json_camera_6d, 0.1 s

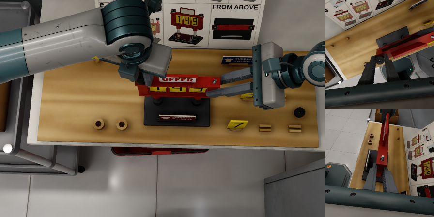R 115 -46 932, -72 14 67, 3 -97 24, 15. L -47 -67 874, 3 23 97, 96 28 -9, 25. Base. Camera 1040, -3 -24 -97
{"right": {"position": [0.115, -0.046, 0.932], "rotation": [-0.689, -0.196, -0.698, 0.032, -0.970, 0.241], "gripper": 0.015}, "left": {"position": [-0.047, -0.067, 0.874], "rotation": [0.292, -0.933, 0.209, 0.956, 0.278, -0.093], "gripper": 0.025}, "base": [0.000, 0.000, 0.000]}

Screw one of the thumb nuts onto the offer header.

{"right": {"position": [0.115, -0.047, 0.932], "rotation": [-0.690, -0.195, -0.697, 0.032, -0.970, 0.239], "gripper": 0.000}, "left": {"position": [-0.046, -0.067, 0.877], "rotation": [0.623, -0.762, 0.178, 0.782, 0.600, -0.169], "gripper": 0.000}, "base": [0.000, 0.000, 0.000]}
